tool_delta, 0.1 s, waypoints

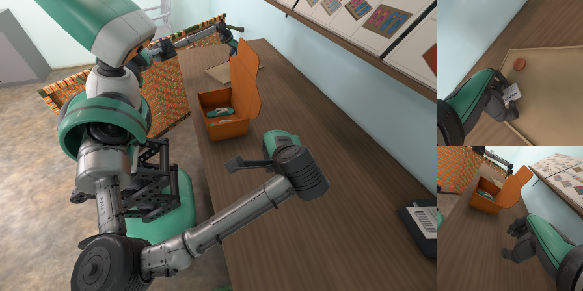R 111 410 313, 2 97 26, 8 -26 96, 38, tips 15 20 124, 21 73 125, 3 74 125, -12 74 122, -28 76 109. L 94 563 1172, 0 100 -1, -100 0 7, 20, tips 17 -22 106, 17 -71 107, 6 -44 66, -10 -40 59, -22 -41 53. Base. Camera 1369, -3 75 66, 100 4 0

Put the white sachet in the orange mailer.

R500500501500500500500t500500500m500500500l500500500 L500500490500500500486t500498499i501504499m500500498r500500500l500500499 B499500500
